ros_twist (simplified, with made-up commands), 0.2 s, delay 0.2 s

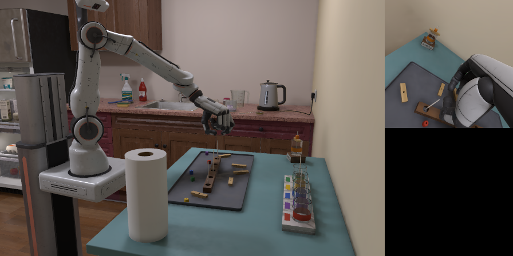R 496 347 135, 10 1 -99, 99 10 10, 5, tips 24 48 154, 25 86 156, 9 62 105, -14 57 94, -31 55 84. Base. Camera 938 -971 486, -39 89 -22, 92 40 0

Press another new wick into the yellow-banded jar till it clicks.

twist: {linear: {x: 0.000, y: 0.000, z: 0.000}, angular: {x: 0.00, y: 0.00, z: 0.00}}
gripper: {position: 0.005}
thumb: {thumb_x: 0.000, thumb_y: 0.000, thumb_z: 0.000}
index: {index_x: 0.000, index_y: 0.000, index_z: 0.000}
middle: {middle_x: 0.000, middle_y: 0.000, middle_z: 0.000}
ring: {ring_x: 0.000, ring_y: 0.000, ring_z: 0.000}
little: {little_x: 0.000, little_y: 0.000, little_z: 0.000}
cmd_vel: {linear: {x: 0.000, y: 0.000}, angular: {z: 0.00}}
